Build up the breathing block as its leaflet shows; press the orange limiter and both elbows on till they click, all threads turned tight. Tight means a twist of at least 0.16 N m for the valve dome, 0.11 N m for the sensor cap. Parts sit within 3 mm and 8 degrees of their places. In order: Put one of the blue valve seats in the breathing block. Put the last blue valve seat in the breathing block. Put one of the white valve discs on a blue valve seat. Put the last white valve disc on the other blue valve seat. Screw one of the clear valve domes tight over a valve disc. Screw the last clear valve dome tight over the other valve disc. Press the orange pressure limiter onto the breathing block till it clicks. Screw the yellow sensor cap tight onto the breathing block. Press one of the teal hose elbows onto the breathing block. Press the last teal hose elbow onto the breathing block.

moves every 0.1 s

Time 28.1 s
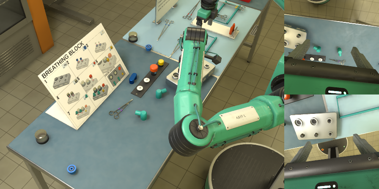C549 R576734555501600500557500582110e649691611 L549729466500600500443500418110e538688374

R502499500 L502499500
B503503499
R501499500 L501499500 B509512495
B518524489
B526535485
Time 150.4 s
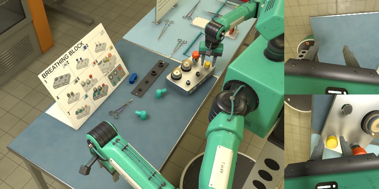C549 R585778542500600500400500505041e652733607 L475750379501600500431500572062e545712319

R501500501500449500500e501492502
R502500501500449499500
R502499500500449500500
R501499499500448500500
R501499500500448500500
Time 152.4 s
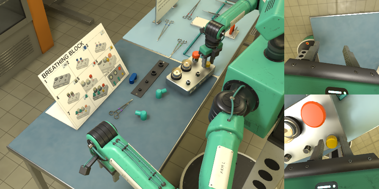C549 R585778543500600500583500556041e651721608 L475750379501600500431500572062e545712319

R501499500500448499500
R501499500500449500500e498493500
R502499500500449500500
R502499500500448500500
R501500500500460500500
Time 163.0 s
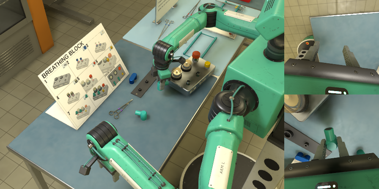C549 R525773503500600500529500404028e584725575 L475750379501600500431500572062e545712319

R512453505500517500500
R520461509500517500500
R530474514500517499500
R538486518500517499500
R542494521500517500500e530485526
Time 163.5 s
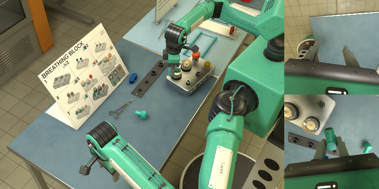C549 R539758510500600500497500400028e591717584 L475750379501600500431500572062e545712319

R544499521500517500500e535482529
R544500521500516499500e536493525 Le498502499
R544500521499516499500e538502524
R544499521499517500500 Le498496501
R543506520500517499500
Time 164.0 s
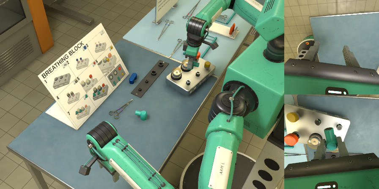C549 R562758522499600499465499406028e612713598 L475750379501600500431500572062e545713319

R538512519500516499500
R529520514500515499500
R517523508500512500500
R508520504500508500500
hold
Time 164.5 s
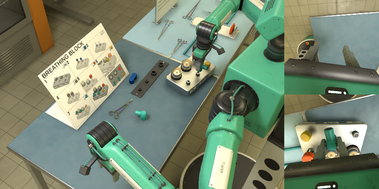C549 R572768527500600499446500416028e626719604 L475750379501600500431500572062e545712319

hold
R501499500
hold
R501503500
R501508501
R501510502500499500500
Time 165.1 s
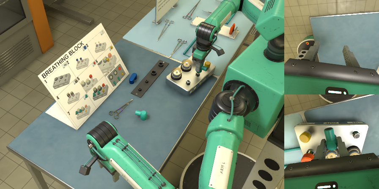C549 R572770527500600499446500416028e626720604 L475750379501600500431500572062e545712319

R501510501
R501509500501502500500
R501507500501507500500
R501506500500510500500
R501506500500510501500
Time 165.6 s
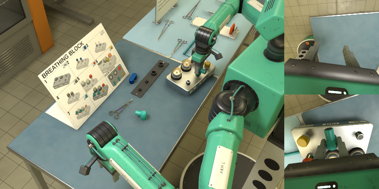C549 R572775528500600500440500420028e626723603 L475750379501600500431500572062e545712319

R502506500500508501500
R502506500
R501506500499501500500
R501506500
R501508500500500500500
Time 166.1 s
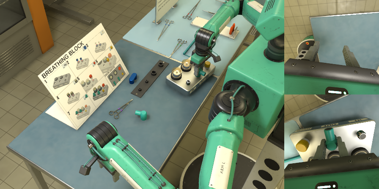C549 R572777528500600500434500425028e627725603 L475750379501600500431500572062e545712319

R501510500
R501512500
R502514499
hold
hold
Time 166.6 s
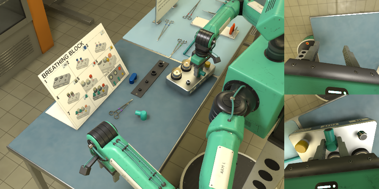C549 R572779528500600500434500425029e627726603 L475750379501600500431500572062e545712319

R502511499
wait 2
R502508499
R502504499
R502500499
R502497499
hold
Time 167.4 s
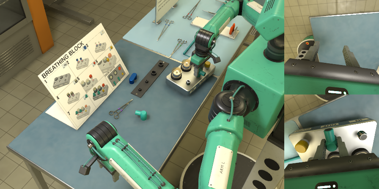C549 R572779528500600500434500425028e627726603 L475750379501600500431500572062e545712319

R502496499
hold
hold
R502496499500500500515
hold
R501498500
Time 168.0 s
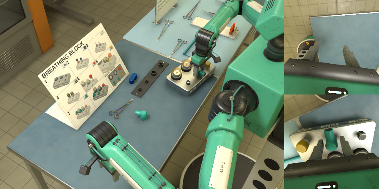C549 R572778527500600500434500425043e627726603 L475750379501600500431500572062e545712319

hold
R501491501
R502475500
R495467494499499500512
R483470484499496500500e471481491
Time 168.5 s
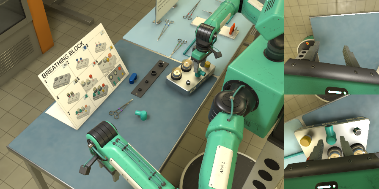C549 R571769527500600500434500425052e625721603 L475750379501600500431500572062e545712319

R472479475500494500500
R464490469500494500500
R461497467500494500500
R461499467500494500500
R461499466500494501500
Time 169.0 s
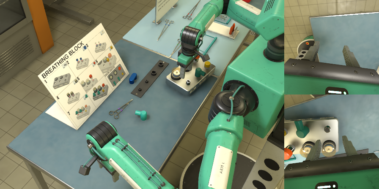C549 R552764511501600500443500418055e599717590 L475750379501600500431500572062e545712319

R461499465500494501500
R460500465500494501500
R460500466500494501500
R461500466500494501500
R461500466500494501500
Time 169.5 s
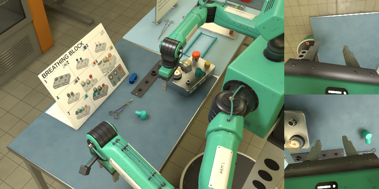C549 R532764493501600500452501412055e578716570 L475750379501600500431500572062e545712319

R461500467499494501500
R460499466499494501500
R462504468500494501500
R464512470500494501500
R473520477500495501500
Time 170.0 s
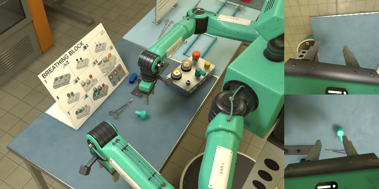C549 R509766473501600500463500407055e565715547 L475750379501600500431500572062e545712319

R485525488500496501500
R494521496500497501500
R499510500
hold
R502500500
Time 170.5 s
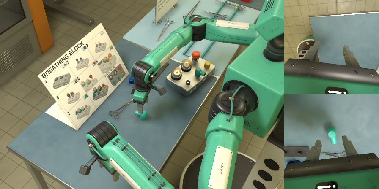C549 R504774469501600500467500405055e563719542 L475750379501600500431500572062e545712319

hold
hold
R502511500500498500500
R504522499500496500500
R504522499
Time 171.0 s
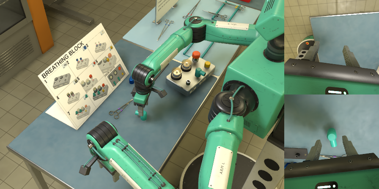C549 R505780469501600500470500405055e563722542 L475750379501600500431500572062e545712319

R502516500500499501500
R501513500
R501511500
R501509500
R501508500
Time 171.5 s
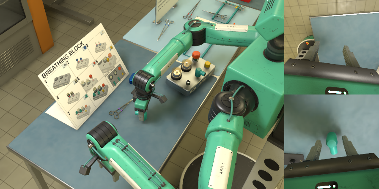C549 R505787469500600500471500404055e564725542 L475750379501600500431500572062e545712319

R502507500
R502504500
R501501501
R501500501
hold
